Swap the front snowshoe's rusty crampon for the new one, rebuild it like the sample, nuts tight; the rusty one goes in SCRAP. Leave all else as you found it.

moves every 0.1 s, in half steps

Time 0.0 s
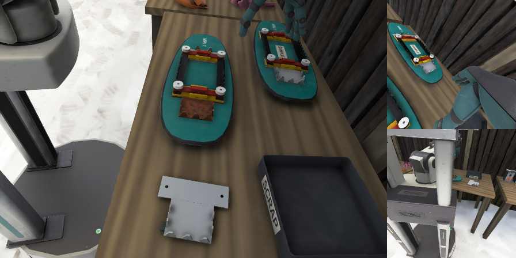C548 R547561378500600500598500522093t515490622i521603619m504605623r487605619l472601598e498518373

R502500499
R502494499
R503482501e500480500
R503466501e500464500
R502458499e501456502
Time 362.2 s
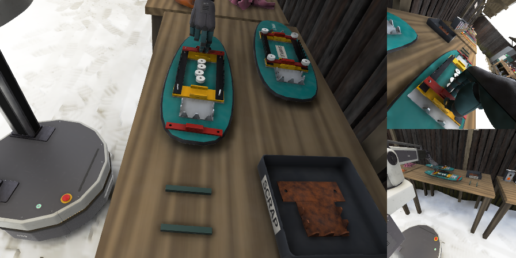C548 R519606435498600497500497400010t516535621i524561622m506559623r492529564l483531557e492553457

R502504498
R502510498
R502512498
R500508498
hold
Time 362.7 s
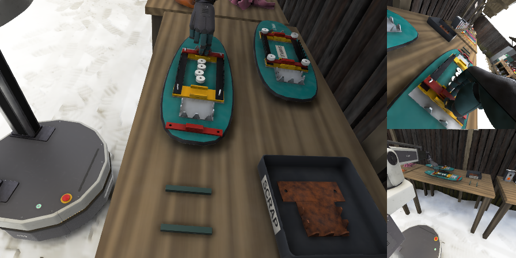C548 R519608434498600497500497400010t516535621i524561622m506559623r492529564l483531557e492555457

hold
R502500498
hold
Rt499507498m500496498
Rt500502500i500499500m500499500
Rt500499500i500501500m500501500r500500499
Rr500500499
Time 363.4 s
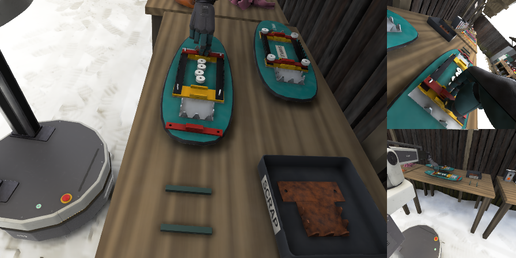C548 R519608434498600497500497400012t516534622i524562623m506561623r492529564l483531557e492555457

Rt500499500i500501500r499500500
Rt500498500i500501500m500501500r499500500
Rt500496500i500503500m500503500r500500499
Rt500492500i500506500m500508499r500500503l500499504
Rt500490500i500506500m500506499r500501507l500500504
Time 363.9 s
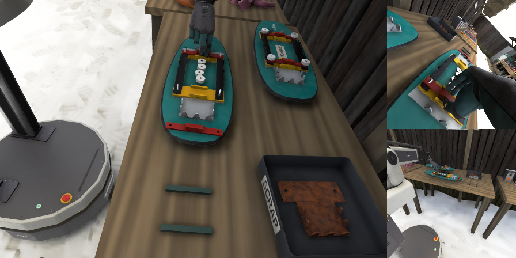C548 R519608434498600497500497400022t516530621i524567623m506566623r492529567l483531559e492555457

Rt499491500m500504500r500501505l500500509
Rt499494501r500500503l500500505
Rt500500501i500499501r499502507l499501505
R500496498t500503500l500502504
R500484498i500499500l500502504
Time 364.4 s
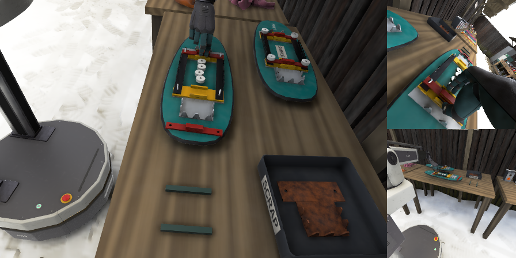C548 R519608435498600497500497400029t515525622i524568623m506569623r491531577l482532567e492554457

R500472492t500502500l500501504
R497466466r500500501l500500503
R495468434500502500500
R493482405
R492496387502502500500
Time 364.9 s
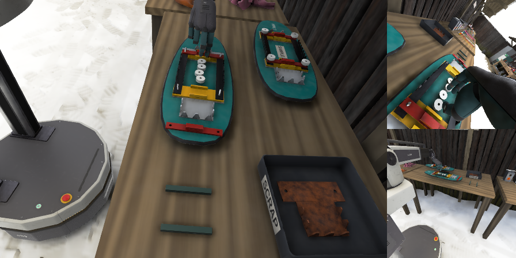C548 R518601418498600498499497400027t515526622i524568623m506569623r491531578l482532570e491548446

R489500382502504500500
R488500380
R490500380500504498500
R490502378500504498500
R490502380500504500500
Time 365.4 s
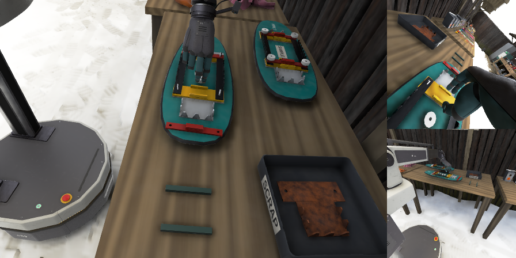C548 R515601385499600499496499400027t515526622i524568623m506569623r491531579l482532570e488548418

R490500380500504500500
R490500380500504498500
R491502383500504498500
R493510393
R494518409500502498500
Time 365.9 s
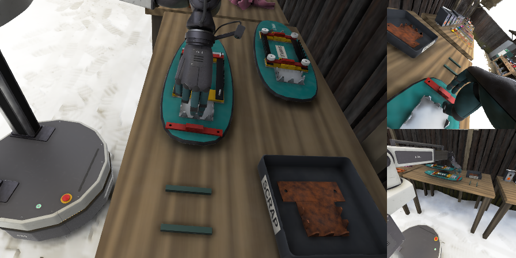C548 R513601357500600500493500400027t515526622i524568623m506569623r491531579l482532570e487548390

R496524448
R499528484
R502520498
hold
hold
hold
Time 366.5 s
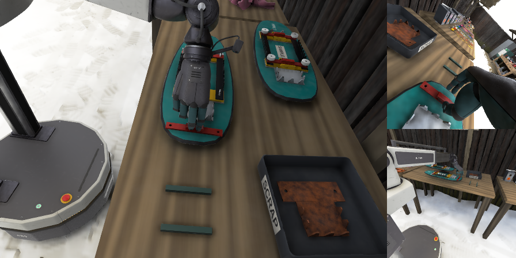C548 R512607350500600500492500400027t515526622i524568623m506569623r491531579l482532570e487553384

R500512502500502502500
R500522502
R500524500
R500520500
R502512500
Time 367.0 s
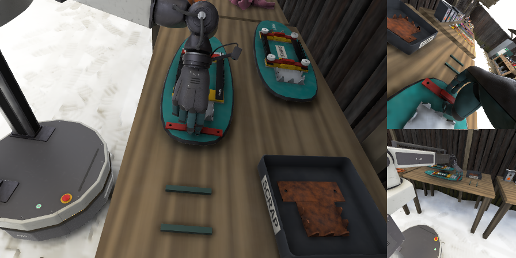C548 R512611350500600500492500400027t515526622i524568623m506569623r491531579l482532570e487557385

R502504500
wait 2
Rt500504500i500497500m500497500
Rt500505500i500495500m500495500
Rt500505500i500495500
Rt500505500i500495499m500495500
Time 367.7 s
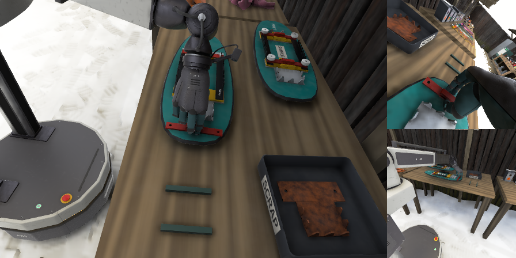C548 R512612350500600500492500400019t515531622i524564623m506564623r491531579l482532570e487557385

Rt500504500i500495499m500495500
Rt500504500m500495500
Rt500502500m500495500
Rt500503499i500503501m500499500
Rt500507497i499501500m500498498r500499497l501500499
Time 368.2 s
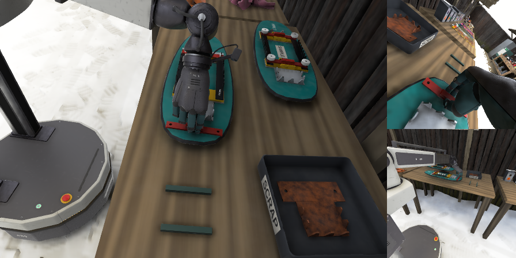C548 R512612350500600500492500400012t515533623i524560622m506559623r491531579l482532570e487557385

Rt501511495i499498499m500496497r500499496l501499496
Rt501509496r500499496l502499496
Rt500508497i500495499m500493497r500499496l502499496
R500498500t500508498r500499496l501500496
R500492500r500499496l501499496
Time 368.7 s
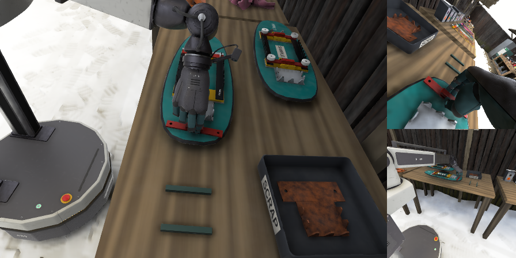C548 R512612350500600500492500400010t516535621i524561622m507560622r491530574l484531564e487557385

R502486498i499497499m499494498r500499496l501499496
R502484498t500509497r500499496l501500496
R500486500
Rr500499496
Rr500500496l500500498
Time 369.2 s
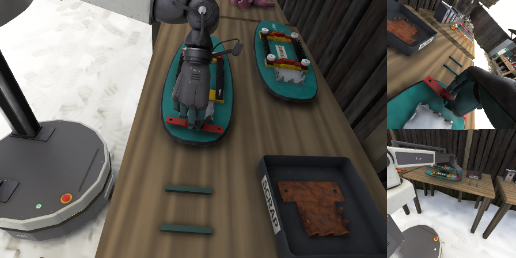C548 R512608350500600500492500400010t516535622i523561622m506560623r492528569l484531558e487554385

hold
Rr500500496
R500492498
R500476498
R503464516
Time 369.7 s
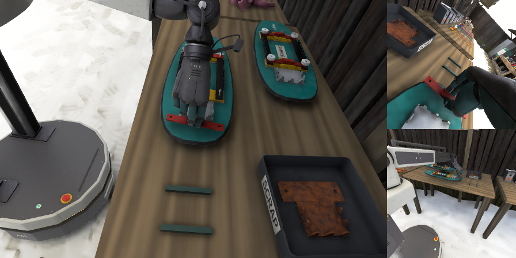C548 R512605351500600500492500400010t516535622i523561622m506560623r492528565l484531556e487552385

R505460548498496500500
R508468580498494500500
R511486606498492502500
R513498616497490505500
R511502608496490503500
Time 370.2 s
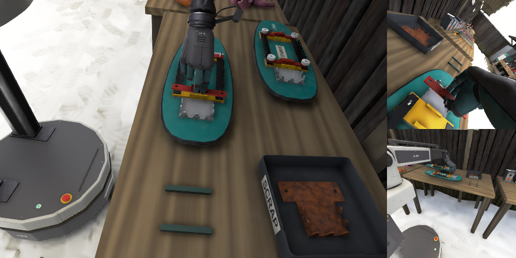C548 R514599376498600497499497400010t516535622i523561622m506560623r492528565l484531556e487547405

R508510580
R506522542500498502500
R505522513
R502512502502498500500
hold
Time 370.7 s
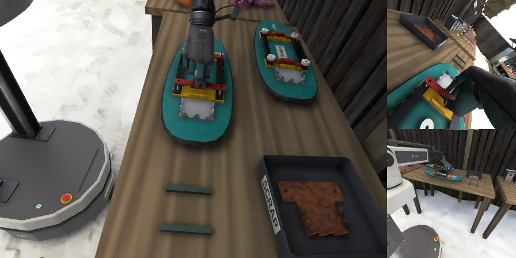C548 R515603385498600497501497400010t516535622i523561622m506560623r492528565l484531556e488550415

R500500498
hold
hold
R502502498498502502500
R502504498t499509497i500497500r500501497
R502508498
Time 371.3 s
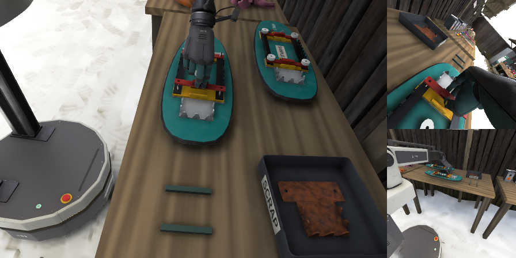C548 R515604385497600496501496400010t516535622i523562622m506560623r492528565l484531556e488551415

R500508498498500500500
R500506502
R500506502
R500506498
hold
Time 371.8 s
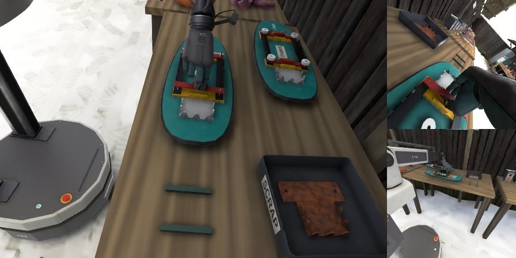C548 R515606385497600495501495400010t515535622i524561623m506560623r492529564l484531556e488553416

hold
R502500498
hold
hold
R500506500
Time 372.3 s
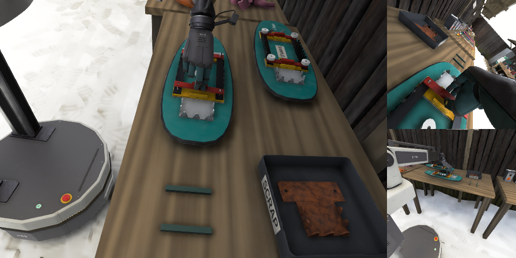C548 R515606385497600495500495400010t515535622i524561623m506560623r492529564l484531556e488553416

R500512500
R502512498
R502510498
hold
hold
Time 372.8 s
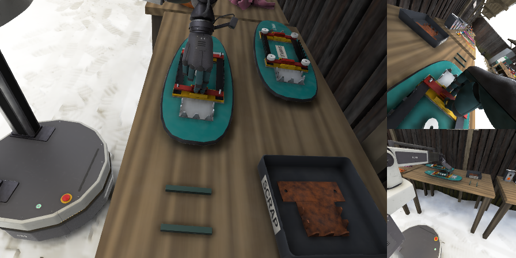C548 R515608385497600495500495400010t515535622i524561623m506560623r492529564l484531556e488555416

hold
Rt500504499i500498500m500497499r500500499
Rt500501500i500501500m500501500r500500499l499500500
Rt500499500r499500500l500500499
Ri500501500m500501500r500500499l501500500
Rt500499500i500501500r500501500l501500500
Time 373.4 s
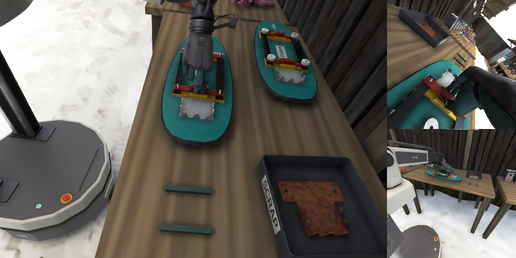C548 R515608385497600495500495400013t515534622i524563623m506561623r492529564l483531555e488555416

Rt500498500i500501500m500501500r501500500
Rt500494500i500505500m500505500r500500501l500500501
Rt500489500i500508500m500508500r499501504l500500508
Rt500485500i500508500m500509500r499501506l499500507
Rt500484501l499501510
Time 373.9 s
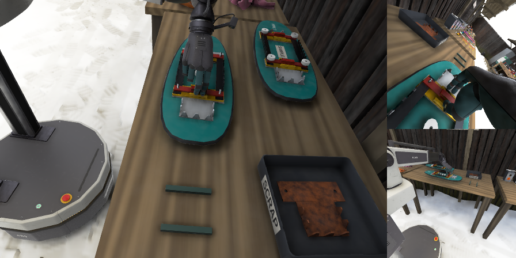C548 R515608384497600495500495400030t515526621i524571623m506570623r492530570l483530561e488555416

Rt499486501r500501503
Rt499496501r500501503l500501504
Rt500504500r500501503l500501502
Rt500506500r500501503l500501502
R500490500l500501502
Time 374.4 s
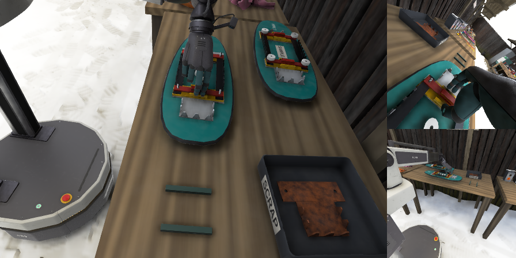C548 R515608385497600495501495400036t515522622i524572623m506572623r492531575l482532567e488555416

R500476500r500500502l500501502
R501468504502486500500
R502464512502460500500r500500502l500500503
R502474520502438500500
R501490526504426499500l500500501
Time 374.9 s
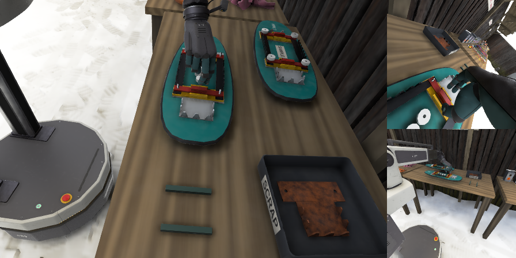C548 R515601388498600496535497406035t515523622i524572623m506572623r492531578l481532571e481548416

R502498528504418499500
R504500530504416499500l501500500
R504500530504416499500
R504502528504416499500
R503506526504418499500
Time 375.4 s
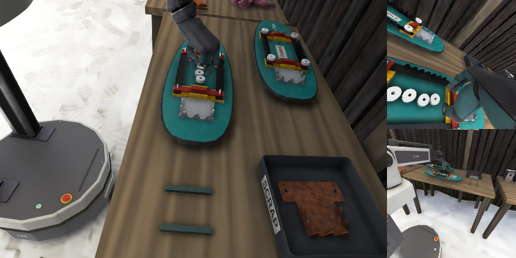C548 R516601396500600498588499452035t515523622i524572623m506572623r492531578l482532570e465547410

R505512526504424501500
R504520520504442501500
R504530507504472499500
R502528500502492500500
R502514500502498500500
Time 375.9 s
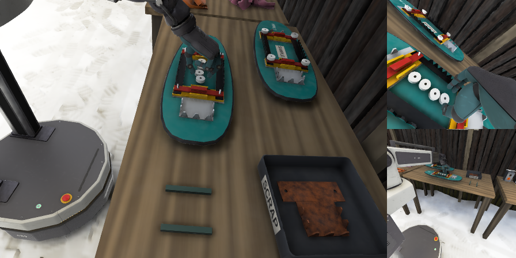C548 R516606400500600500600500492035t515523622i524572623m506572623r492531578l482532570e464552403

R500504500
hold
hold
R502512498
R502524498
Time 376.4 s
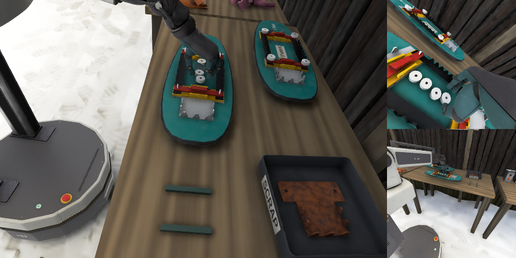C548 R516607401500600500600500492035t515523622i524572623m506572623r492531578l482532570e464553403

R502526500
R502520500
R500512498
hold
hold
R502500500
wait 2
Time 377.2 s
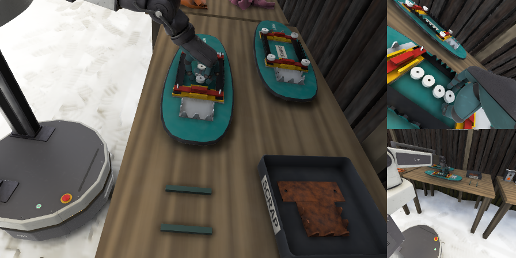C548 R516612401500600500600500492035t515523622i524572623m506572623r492531578l482532570e464557403

Rt500503500i500496500m500496500
Rt500505500i500494500m500494500
Ri500494500m500494500
Rt500504500i500494500m500494500
Rt500504500i500494499m500494499
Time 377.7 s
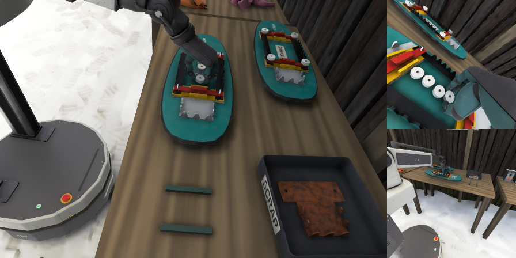C548 R516612401500600500600500492023t515527622i524565623m506566623r492531578l482532570e464557403

Rt500499500i500494499m500499499
hold
Rt501506498i499500500m500497499r500500499
Rt501514497i499499500m500494499r500499496l501499497
Rt501511498m500495499l501499496
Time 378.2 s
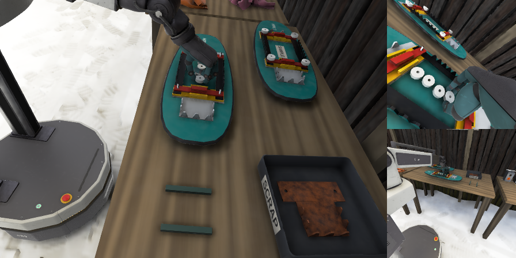C548 R516612401500600500600500492020t515529622i524563623m506564623r492531576l482532569e464557403

R500498498i500496499m500494498r500499496l502499496
R500494498t500509497i499494499m500492497r500499496l502499496
R502488500r500499496l501500496
R502484500t500510497r500499496l501499496
R502486500t501511497r500499496l501499496
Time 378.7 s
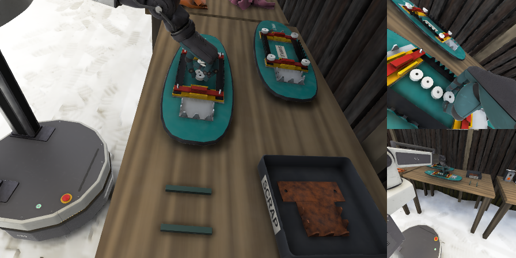C548 R516609401500600500600500492020t515528622i523562623m507563623r492529571l484530562e464555403

R502492498i500497499r500499496l501500497
Rt501512496r500499496l500500498
Rr500499496l500501498
Rr500499496
R500492500i499496499l500501499
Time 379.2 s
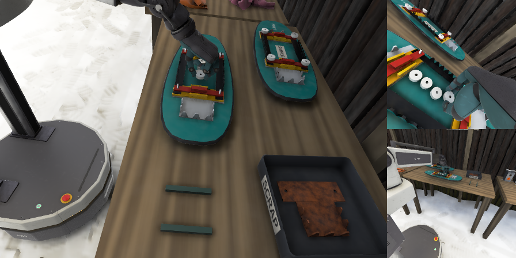C548 R516608400500600500600500492020t515528622i524562623m507563623r492528566l483531558e464554403

R500476500
R503464495500488500500t500512497m499492497r499501498l500500499
R510460488500464500500
R516466480500442502500t500513496i499495499r500501498
R519484474500426502500t501514496m500491497
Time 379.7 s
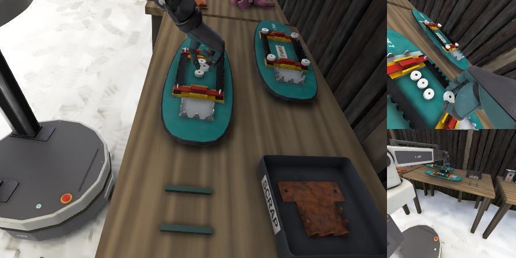C548 R518600398499600500599501517020t515528622i524562623m506563623r492529564l483531556e468547396

R523496471502418500500
R523500471502416500500
R523500471502416500500m499491496
R523500471502416500500
R523500471500416502500
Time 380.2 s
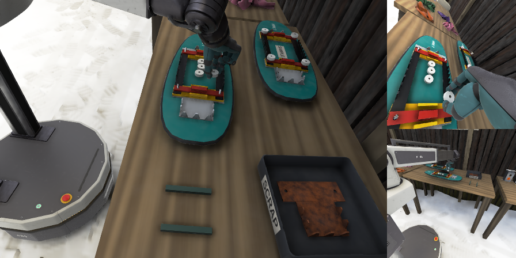C548 R524599390500600500551500586019t516528622i523562623m506563623r492529564l483531556e488546374

R522500469500414502500
R521502471500418502500
R519506474500424502500
R516514480500442502500
R510524490500468502500
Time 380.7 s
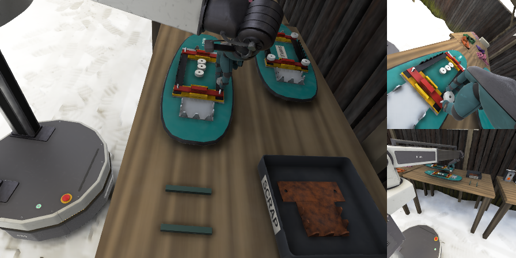C548 R529601384500600500490500600019t516528622i523562623m506563623r492529564l483531556e512548365

R503522495500486502500t499514496
R502512498
hold
hold
hold
R500504498
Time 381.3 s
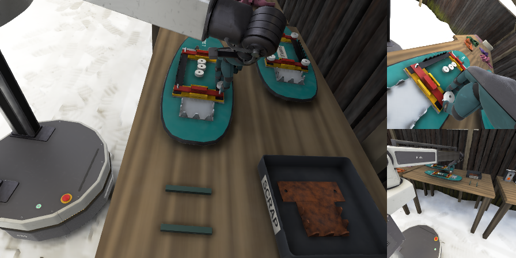C548 R530604384500600500484500599019t515528622i523562623m506563623r492529564l483531556e515550365

R500508498
R500510498
R500510500
hold
hold
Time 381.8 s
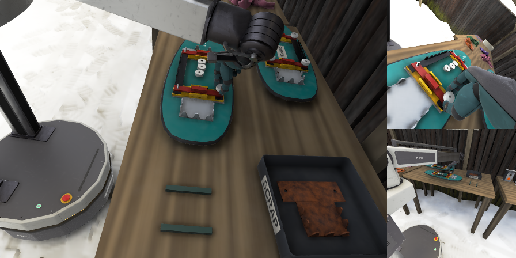C548 R529606384500600500484500599019t515528622i523562623m506563623r492529564l483531556e515552365

hold
R500502498
R500506498
R500508500
R500506500500504500500
R502502500500524500500
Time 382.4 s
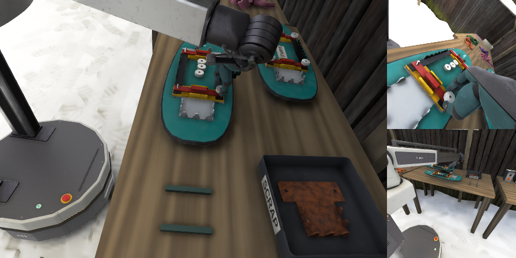C548 R529607384500600500485500599019t514528622i523562623m506563623r492529564l483531556e514553365

R500500500500548500500
R500502500500574500500
R502502502500596500500t502513496m500490496
R502502502500606498500
R502502500500606498500
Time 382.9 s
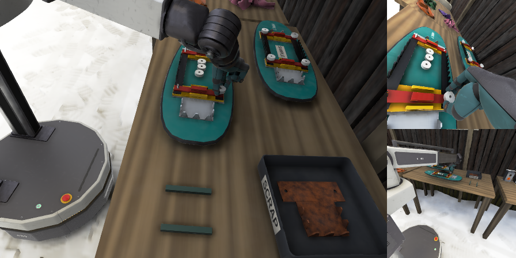C548 R530607384499600500564500577019t514528622i523562623m506564623r492529564l483531556e495553367

R502502500498608500500
R502502500498608500500
R502502500498608498500
R500502500498606498500
R500502498498604498500
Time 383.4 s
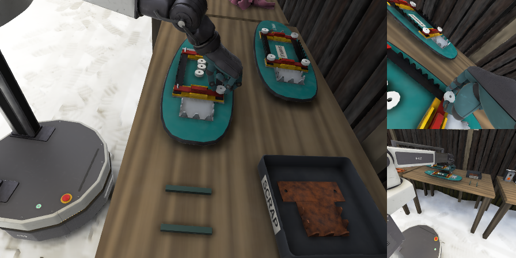C548 R530607384499600501599501486019t515529622i524562623m506564623r492529564l483531556e479553387

R502502498498604498500
R502502498498604500500m499488495
R502502498498606500500
R502500498496608501500
R500500498496610503500
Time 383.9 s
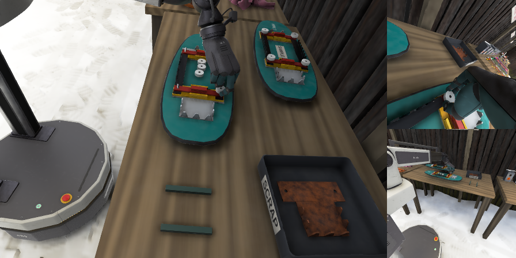C548 R530607383501600501542501409019t515529622i524562623m506564623r492529564l483531556e488553407

R499500496498610502500
R499500496498608502500
R500500498498608502500
R500500498498602502500
R500500498501566504500
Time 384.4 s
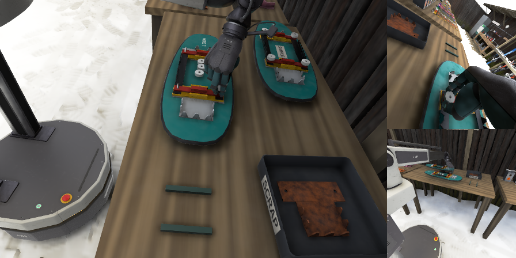C548 R530608383501600500449500414019t515528622i523562623m505563623r492529564l483531556e514553411

R500500500501526504500
hold
hold
R500500502t499511497i500497499m500492497
R500500502500498500500t500504499i500499500m500497499
R500498502t500499500i499500500m500500499r500499500
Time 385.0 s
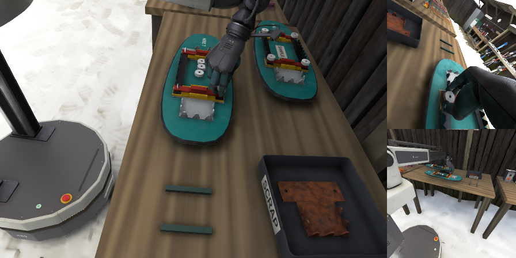C548 R530608383500600500444500417020t515528622i524562623m506563623r492529564l483531556e518554410

R500496502500496500500i499500500m500500499r500500499
R500494500500480500500t500499500i499500500m500500499r500501500
R500492500500458500500t500499500i500501500m499500500r500501500
R498494500500428500500t500497500i500502500m500502500
R498498500500404500500t500494500i500506500m500506501r500500503l500500502
